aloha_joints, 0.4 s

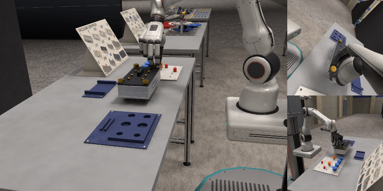R joints 27 13 97 1 104 -152, 513 -102 107, 0 0 -100, 10 100 0, 33, tips 22 39 176, 33 94 178, 9 92 177, -14 57 93, -30 56 85. Torso joints 374. Base. Camera 251 1203 468, 23 -90 -37, -97 -23 -4
[0.476, 0.227, 1.692, 0.025, 1.819, -2.649, 0.24, 0.022, 0.039, 0.176, 0.033, 0.094, 0.178, 0.009, 0.092, 0.177, -0.014, 0.057, 0.093, -0.030, 0.056, 0.085, 0.374, 0.000, 0.000, 0.000]

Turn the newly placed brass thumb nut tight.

[0.476, 0.230, 1.697, 0.028, 1.811, -2.649, 0.25, 0.022, 0.039, 0.176, 0.033, 0.094, 0.178, 0.009, 0.095, 0.179, -0.014, 0.057, 0.093, -0.030, 0.055, 0.085, 0.374, 0.000, 0.000, 0.000]
